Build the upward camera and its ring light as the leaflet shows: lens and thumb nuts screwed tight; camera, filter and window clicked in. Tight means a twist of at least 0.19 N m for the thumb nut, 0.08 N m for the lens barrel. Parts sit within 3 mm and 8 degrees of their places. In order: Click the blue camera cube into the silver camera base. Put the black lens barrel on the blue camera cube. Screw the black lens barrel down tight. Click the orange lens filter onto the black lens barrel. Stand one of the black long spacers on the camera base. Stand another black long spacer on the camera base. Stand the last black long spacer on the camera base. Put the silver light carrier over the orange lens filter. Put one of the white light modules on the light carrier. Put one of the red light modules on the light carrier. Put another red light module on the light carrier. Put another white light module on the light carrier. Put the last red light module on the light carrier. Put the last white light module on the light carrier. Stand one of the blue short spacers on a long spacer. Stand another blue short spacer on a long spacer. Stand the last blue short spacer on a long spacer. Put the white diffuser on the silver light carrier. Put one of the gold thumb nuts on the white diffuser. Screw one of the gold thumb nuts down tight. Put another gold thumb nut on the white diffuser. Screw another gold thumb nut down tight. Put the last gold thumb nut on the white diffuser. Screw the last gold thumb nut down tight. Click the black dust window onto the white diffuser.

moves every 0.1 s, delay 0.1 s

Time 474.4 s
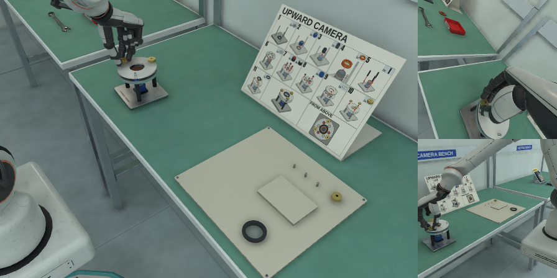C542 R429649507500600499545501589015t521547677i534583678m509585678r486561579l469559573e404535388

R500497499500525499500
R499496499500531499500
R499497498500536499500
R498498498500540499500
R498498499500543499500
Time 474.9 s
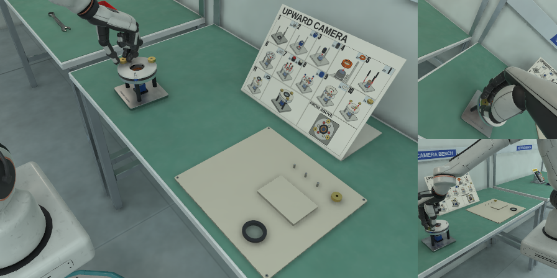C542 R429649507499600500589500546015t522548677i534584678m509585678r486561579l469559573e399538395

R498498499499543499500i498492497
R498499499499543499500
R498499499499543500500
R498499499499542500500
R499500499499540500500
